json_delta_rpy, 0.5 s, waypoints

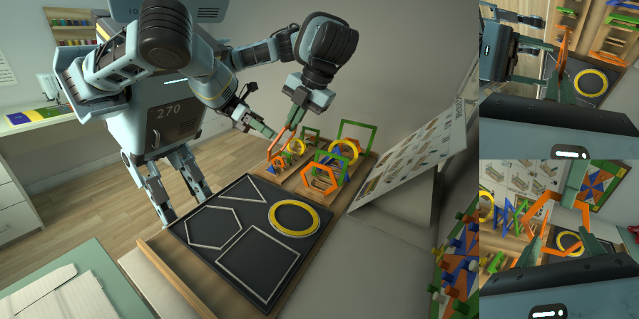R 481 46 983, 94 0 -34, 18 -86 48, 71. L 532 51 1027, -35 -1 -94, 94 0 -35, 5. Base. Camera 790 -460 1253, -56 65 -51, 76 65 -1

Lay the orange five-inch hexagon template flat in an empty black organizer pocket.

{"right": {"position": {"x": 21.9, "y": 3.5, "z": -6.4}, "rotation": {"roll": 0.0, "pitch": 0.1, "yaw": 0.0}}, "left": {"position": {"x": 0.1, "y": 0.0, "z": 0.2}, "rotation": {"roll": 0.0, "pitch": -0.1, "yaw": -0.7}, "grip": 0.00}}
